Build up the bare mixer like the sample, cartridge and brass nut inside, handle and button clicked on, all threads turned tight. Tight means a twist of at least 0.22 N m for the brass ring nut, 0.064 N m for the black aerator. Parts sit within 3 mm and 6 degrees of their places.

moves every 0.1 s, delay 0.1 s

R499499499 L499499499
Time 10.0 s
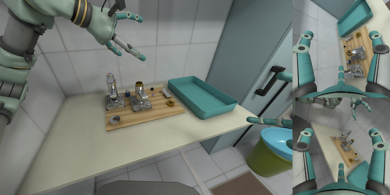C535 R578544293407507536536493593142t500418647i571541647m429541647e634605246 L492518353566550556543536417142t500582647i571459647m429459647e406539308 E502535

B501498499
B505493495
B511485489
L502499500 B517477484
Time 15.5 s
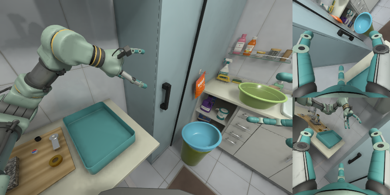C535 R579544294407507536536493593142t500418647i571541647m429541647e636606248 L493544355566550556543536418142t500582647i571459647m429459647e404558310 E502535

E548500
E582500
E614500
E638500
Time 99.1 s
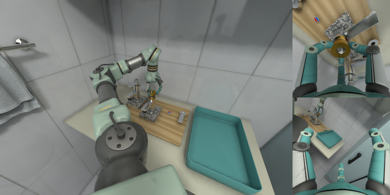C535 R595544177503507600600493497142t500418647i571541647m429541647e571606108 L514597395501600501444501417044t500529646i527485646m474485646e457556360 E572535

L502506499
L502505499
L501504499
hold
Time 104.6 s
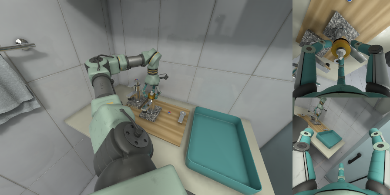C535 R595544177503507600600493497142t500418647i571541647m429541647e571606108 L514601395501600501576500435056t500536646i531482646m469482647e455544358 E572535

L502500499499434500500
L502500499499434500500
L502500499500434500500e498507500
L501499499500434500500
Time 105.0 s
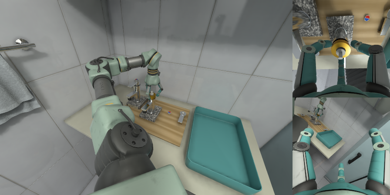C535 R595544177503507600600493497142t500418647i571541647m429541647e570606108 L514601395501600500598499522056t500536646i531482646m469482647e455547358 E572535

L501499499500434500500
L501499499499434499500
L502499499499434499500e498509500
L502499499499434500500
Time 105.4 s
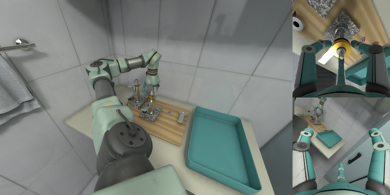C535 R595544177503507600600493497142t500418647i571541647m429541647e570606108 L514601395501600501559499581056t500536646i531482646m469482647e455549358 E572535

L502500499499434500500
L502500500499434500500
L502500499500434500500
L502499499500434500500
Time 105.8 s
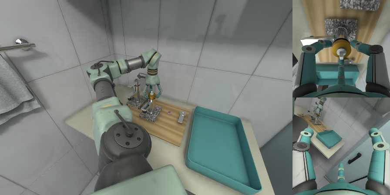C535 R595544177503507600600493497142t500418647i571541647m429541647e571606108 L514601395501600500480500598056t500536646i531482646m469482647e455551359 E572535

L501499499500434500500e500507501
L501499499499434500500
L502499499499434499500
L502500499499434499500
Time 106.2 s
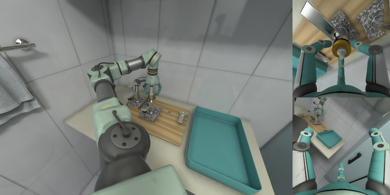C535 R595544177503507600600493497142t500418647i571541647m429541647e571606108 L514601395501600501410501543056t500536646i531482646m469482647e455554359 E572535

L501500499499434500500
L501499499499434500500e500506501
L501499499499434500500
L502499499500434500500
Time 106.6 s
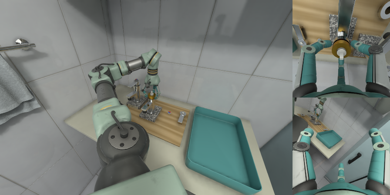C535 R595544177503507600600493497142t500418647i571541647m429541647e570606108 L514601395501600500404501473056t500536646i531482646m469482647e456555359 E572535

L501500499500437500500
L502500499500457500500
L501499500500479500500
hold
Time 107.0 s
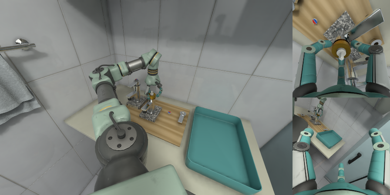C535 R595544177503507600600493497142t500418647i571541647m429541647e570606108 L514601395501600501442501418056t500536646i531482646m469482647e456556359 E572535

L501499499500499500500
hold
hold
L502499499500501500500t500496500i497502500m504502499
L502499499500504500500i496502500m505503499
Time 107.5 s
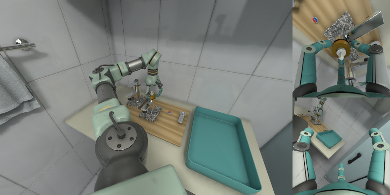C535 R595544177503507600600493497142t500418647i571541647m429541647e570606108 L514601395501600501444501417056t500536646i531482646m469482647e456556359 E572535

L502500499500515500500t500496500i496502500m505503500
L502500499500528500500t500499500i500501500m501500500e497501499
L501500499500544500500t500497499i496503499m506503498
L502499499501556501500t500491497i489507496m513507495
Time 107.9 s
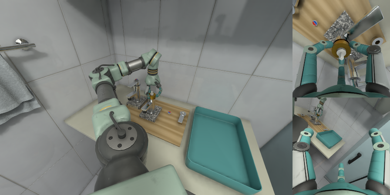C535 R595544177503507600600493497142t500418647i571541647m429541647e571606108 L514601395501600501431501427049t500532646i528484646m471484647e456556359 E572535

L502499499501564501500t500486495i482510492m520511492
L502499499501566501500i483510493m519509493e498497499
L501499499501566500500
L501499499501566500500i485509494m518508493
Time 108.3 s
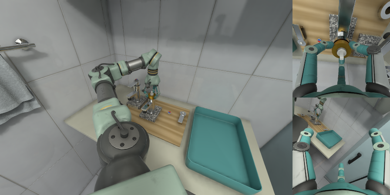C535 R595544177503507600600493497142t500418647i571541647m429541647e571606108 L514601395501600501400501492045t500531646i526485645m473486646e456554359 E572535

L502499499501566501500t500486495
L502499499501566501500
L502499499500566501500e500496500
L502499499500567501500
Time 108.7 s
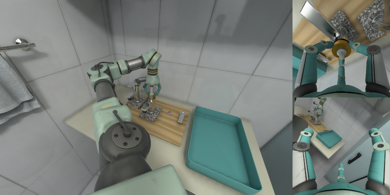C535 R595544177503507600600493497142t500418647i571541647m429541647e571606108 L514601395501600501427500568045t500531646i526485645m473486646e455552359 E572535

L502499499501567501500
L502499499501567500500
L502499498501566500500e497495498
L502499498501566500500
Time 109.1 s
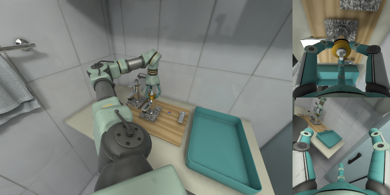C535 R595544177503507600600493497142t500418647i571541647m429541647e570606108 L514602395501600501501499600045t500531646i526485645m473486646e455551359 E572535

L502499499501566500500
L502498499501566501500e499495499
L502499499501566501500
L502499498501566501500
